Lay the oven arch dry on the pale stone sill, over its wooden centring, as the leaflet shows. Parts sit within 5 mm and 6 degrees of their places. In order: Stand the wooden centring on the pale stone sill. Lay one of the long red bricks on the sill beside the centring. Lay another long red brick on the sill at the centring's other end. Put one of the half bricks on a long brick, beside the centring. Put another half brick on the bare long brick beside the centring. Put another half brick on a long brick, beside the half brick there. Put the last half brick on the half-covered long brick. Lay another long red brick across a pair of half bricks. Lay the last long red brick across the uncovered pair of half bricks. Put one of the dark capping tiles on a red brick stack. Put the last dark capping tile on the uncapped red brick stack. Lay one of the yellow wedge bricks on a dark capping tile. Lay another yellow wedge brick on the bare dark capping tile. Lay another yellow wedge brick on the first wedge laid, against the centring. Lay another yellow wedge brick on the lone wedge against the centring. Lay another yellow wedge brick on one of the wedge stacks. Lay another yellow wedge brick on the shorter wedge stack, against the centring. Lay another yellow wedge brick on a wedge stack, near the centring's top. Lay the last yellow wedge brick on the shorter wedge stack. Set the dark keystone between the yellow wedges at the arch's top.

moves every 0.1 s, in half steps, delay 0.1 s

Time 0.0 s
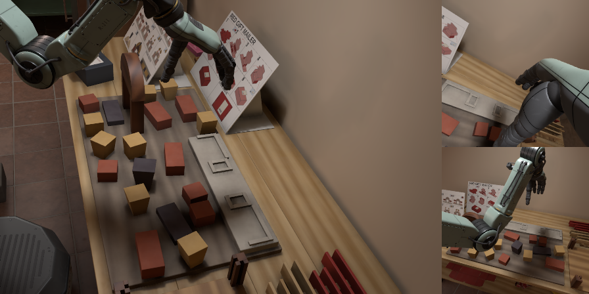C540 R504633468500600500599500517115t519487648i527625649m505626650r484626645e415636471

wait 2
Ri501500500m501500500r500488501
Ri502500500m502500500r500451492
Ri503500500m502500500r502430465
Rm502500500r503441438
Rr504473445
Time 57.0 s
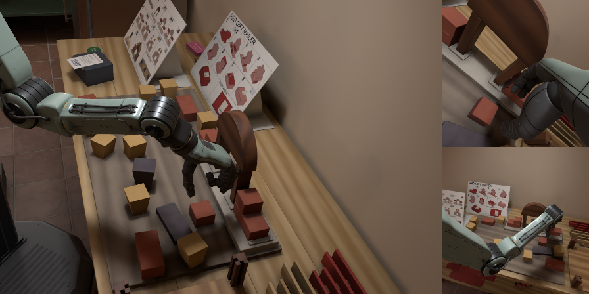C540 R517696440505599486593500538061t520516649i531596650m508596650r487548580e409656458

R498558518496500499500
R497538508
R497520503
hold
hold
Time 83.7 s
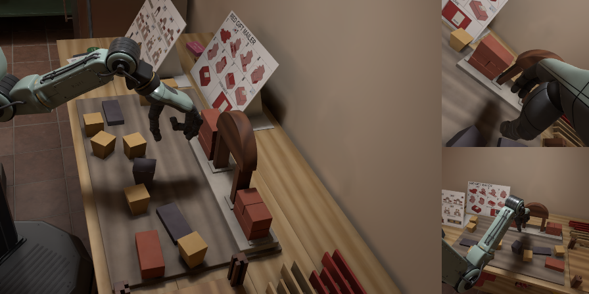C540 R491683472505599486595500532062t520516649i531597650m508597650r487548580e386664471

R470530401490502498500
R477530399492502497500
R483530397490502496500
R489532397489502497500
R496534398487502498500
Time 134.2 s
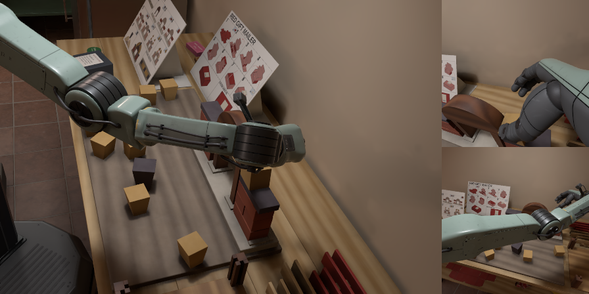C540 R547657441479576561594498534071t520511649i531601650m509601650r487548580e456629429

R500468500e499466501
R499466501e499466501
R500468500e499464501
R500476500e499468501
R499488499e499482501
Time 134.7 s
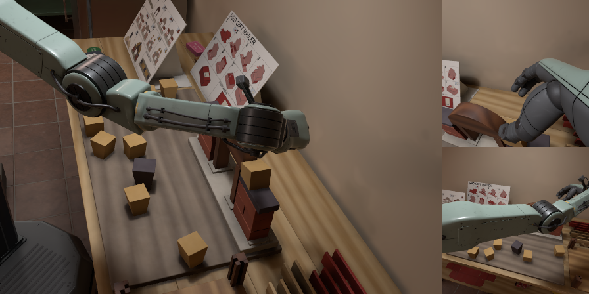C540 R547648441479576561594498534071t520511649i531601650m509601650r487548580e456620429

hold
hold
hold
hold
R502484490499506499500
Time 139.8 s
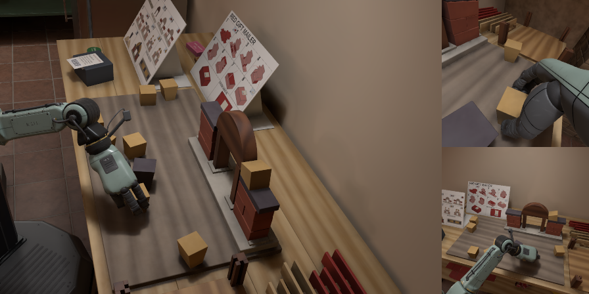C540 R472718448530594516545500411052t519519649i531590650m508591649r487548580e354687474

R500480500497496503500t502528493i499487497
R501458501494490508500t502529493i499485497m500485496r500500496
R504434501491484514500m500484496
R508416506490478518500r500500497
R515420516488476520500r500501497
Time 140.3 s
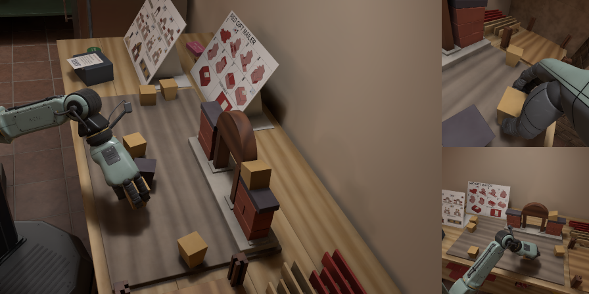C540 R472710448524596514551500414048t519522649i531589650m508589650r487549574e360688473

R522432529486474520500
R526446536484472521500t503529493r500501497
R531454540484472521500
R533462543484474518500r500501497
R535466547481474515500
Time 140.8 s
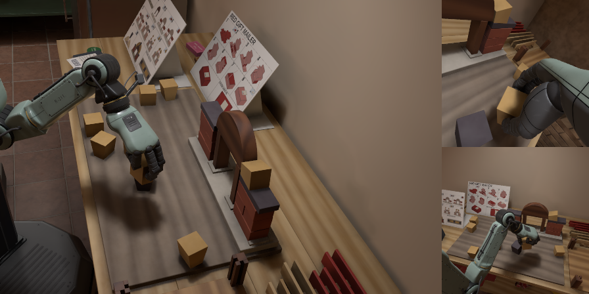C540 R477693455503600503571500429048t519522649i531589650m508589650r487550570e382688472

R535470550481474515500
R533470551481474515500r500501499
R532470550480474514500
R533470549479474512500
R533472549479474510500
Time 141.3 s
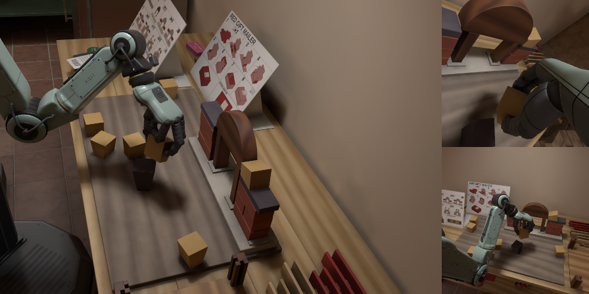C540 R486685468490598483586500449048t520522649i531589650m508589650r487551567e399683478

R532472550479474510500
R530472551479474510500
R530472551477472508500
R530474548477472505500
R530474548476474504500
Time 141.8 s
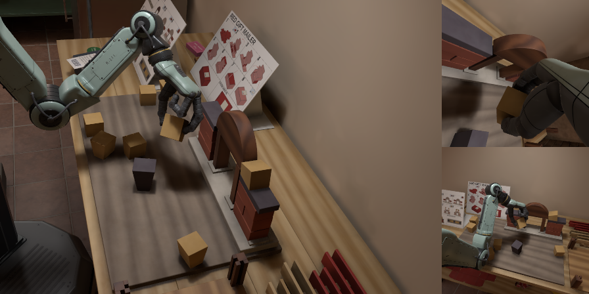C540 R495677481488590459596501472048t520522649i531589650m508589650r487551567e410678487

R529472550476474504500
R529474550477474503500
R528476548476474501500
R528478548475474500500
R529482547476474498500
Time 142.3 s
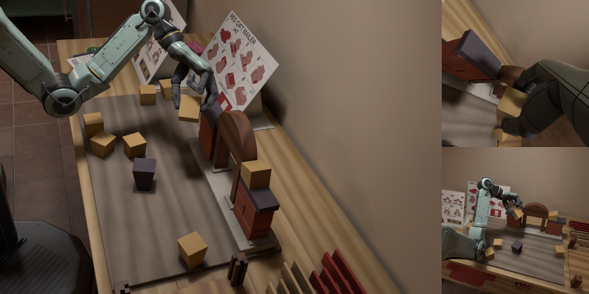C540 R503670494498577437600500497048t520522649i531589650m508589650r487551567e414675496

R532490544477474497500t500529493
R535500541476472495500
R536512540476472495500
R539532532477476494500
R541548525482478493500
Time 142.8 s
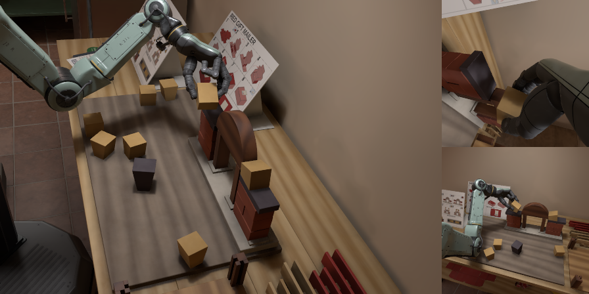C540 R514668505517560422598500522048t520522649i531589650m508589650r487551567e413674501

R532548516487482496500
R523534509492488497500
R511516503
hold
R499500499
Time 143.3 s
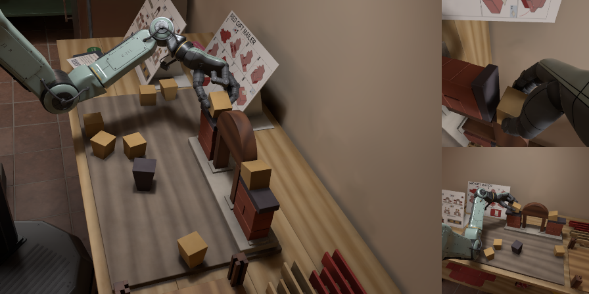C540 R522677510530550419594501535048t520522649i531589650m508589650r487551567e410675500

hold
R499498499499500499500
hold
R500504497
R503514489
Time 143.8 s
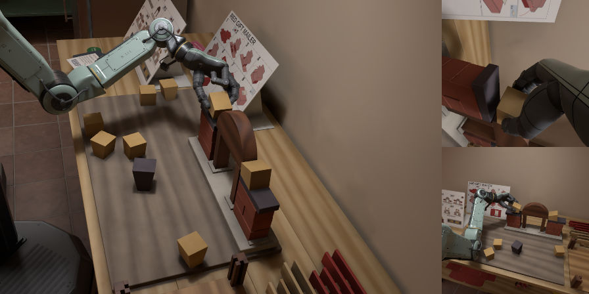C540 R522677509530549418594500535048t520522649i531589650m508589650r487551567e410676499

R504520485499500501500
R504516487
R503510492
hold
hold
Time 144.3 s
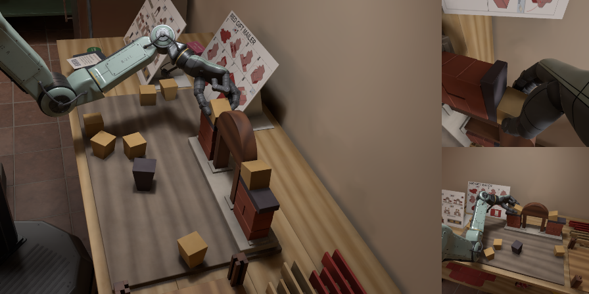C540 R523681506530549418594501535048t520522649i531589650m508589650r487551567e409676498

hold
R500502500t500522496i499489498m500488496
Rt500507499i500496500m500496499
R500502500t500499500i500501500m500501500
hold
Ri500501500m500501500
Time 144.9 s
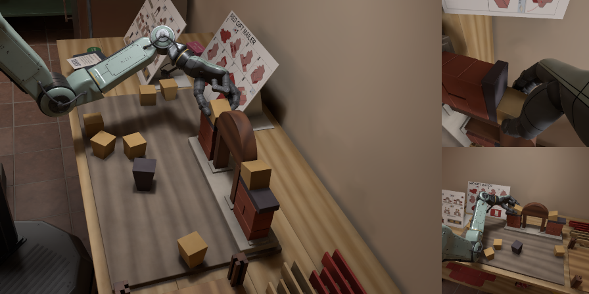C540 R523682506530549418594500535052t519519649i531590650m508590650r487551567e409676498

Rt501500500i500501500m500501500
Rt501498500i500503500m500503500
Rt501494500i500507500m500507500r500499504
Rt500491500i500509500m500509500r500499506
Rt500493500m500507500r500499507
Rt500497500r500499507
R499498501r500499506
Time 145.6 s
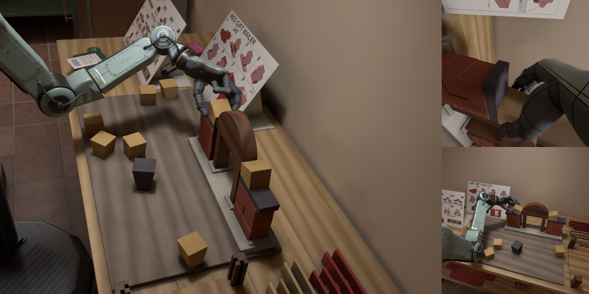C540 R523682506530549418594501535070t520511649i531600650m509600650r487550573e409676497

R493488515r500499504
R485478537r500499502
R474468559r500499501
R458462572503500500500t500499500i500501500m500501500
R435468568508500503500
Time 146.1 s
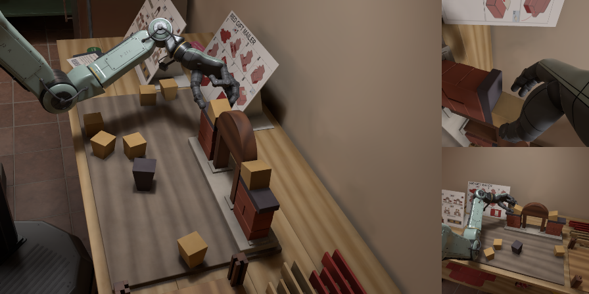C540 R520678514530549418594501535071t520511649i531601650m509601650r487548579e409675501

R417480555514500506500
R403496538518500507500
R396508523520500509500
R395520510521500510500
R395526501521500510500
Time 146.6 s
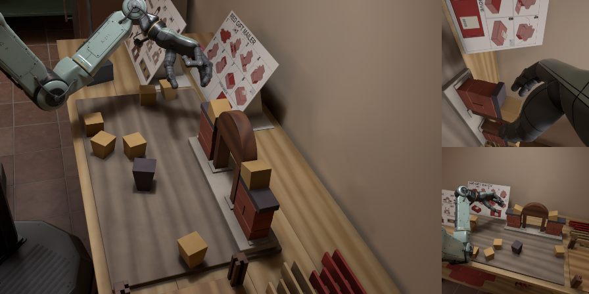C540 R497674528529561426593500536072t520510649i531602650m509602650r487548579e400678504

R394530494521500510500
R395532490522500512500
R397534489524502510500
R397534489524502510500
R396534487522500512500
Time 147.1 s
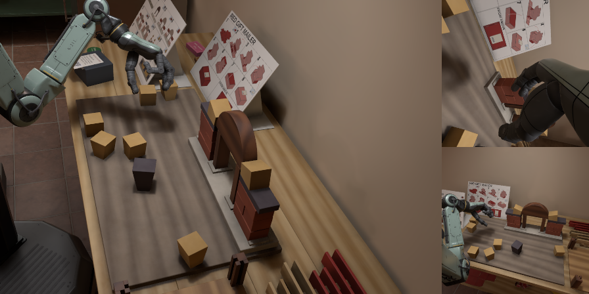C540 R468683528524577442593499538072t520510649i531602650m509602650r487548579e384685492

R396534487522500512500
R396536487522500512500
R398536487521500510500
R407540487520500512500
R418544490518500510500
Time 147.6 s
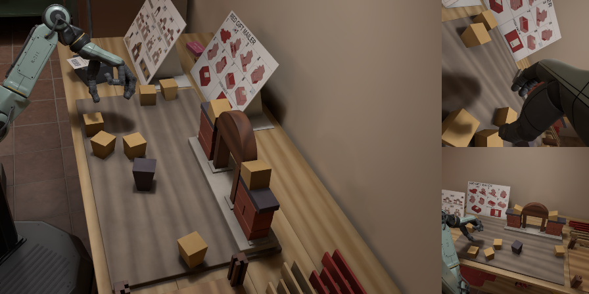C540 R439692525518590460592499539072t520510649i531602650m509602650r487548579e368688472

R446542494513502507500
R476538495
R493524498
R499508501501500501500
R500500500
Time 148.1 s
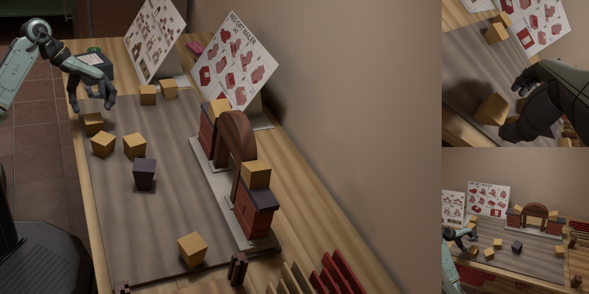C540 R427702524513594468592500538072t520510649i531602650m509602650r487548579e362687458

hold
hold
hold
R500518500
R500538500
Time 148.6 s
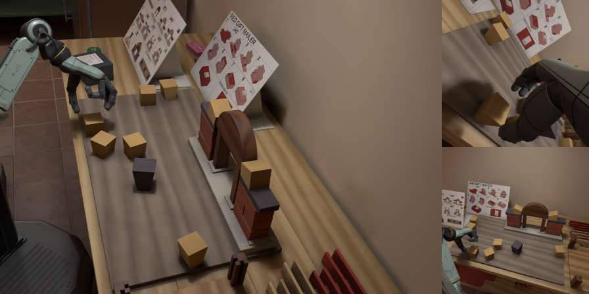C540 R427702524513594469592500538072t520510649i531602650m509602650r487548579e362687458

R501552499
R500556500t500502500i500499500m500498500
R500550500t500505500i500495500m500495500
R500536500
R500520500t500505500i500495500m500495500
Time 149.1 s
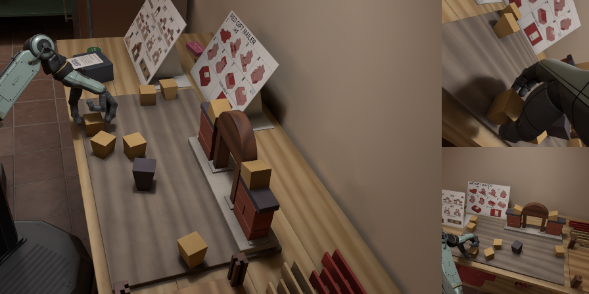C540 R427715524513594468592500538069t520512649i531600650m509600650r487548579e359686452

Rt500504500i500495500m500495500
Rt500504500i500495500m500494500
Rt500504500i500495500m500494500
Rt499504500i500494500m500494500
Rt499504500i500494500m500499500
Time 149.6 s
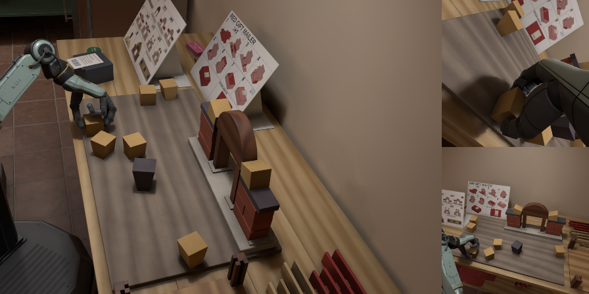C540 R427718524513594469592500538054t520518649i531592650m509591650r487548579e359686451

Rt499500500i500499500m500499500
Rt501511499i499496499m499494498r500500499
R500496500t502522496i499491498m499489497r500500496
R500480500t503529493i498487497m499486495
R501456499t502528494r500500496
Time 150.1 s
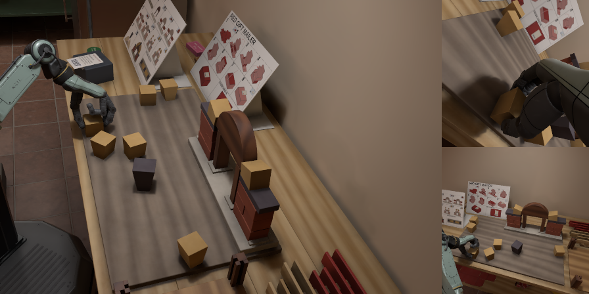C540 R427718524513594469592500538050t520520649i531589650m508589650r487548578e359686451

R510432493501500501500t502529494i498484497m500484496r500500497
R521416488504500501500r500500497
R536424476507500502500r500501497
R547442468507500504500
R554452464510500504500i499485497r500501497
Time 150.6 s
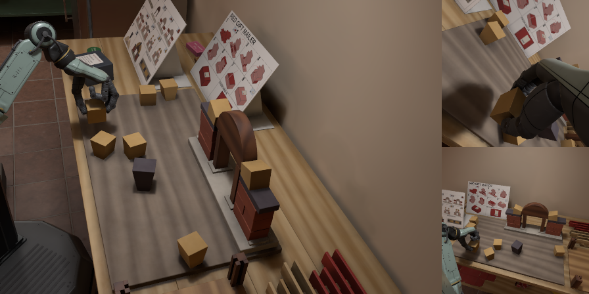C540 R431701521512595472592500538048t520521649i530588650m508588650r487548572e360687458

R554462464510502504500
R551472464508502503500r500501497
R551476464510500502500
R554478464511500503500
R557480461510502504500t501530493r499502499
